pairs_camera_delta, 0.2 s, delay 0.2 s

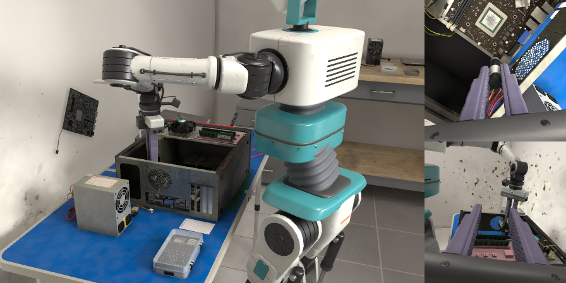R 117 -243 1631, -49 32 -81, -87 -19 45, 42. L -198 64 1382, -1 93 38, 43 34 -83, 17. Base. Camera 739, 1 -93 -38

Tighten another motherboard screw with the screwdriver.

R: position x=+0 y=+0 z=+0 | L: position x=-1 y=+0 z=+0 rotation rx=+0.5 ry=-45.4 rz=-18.6 grip=-17 | base forward=+0 left=+0 turn_left=+0.0
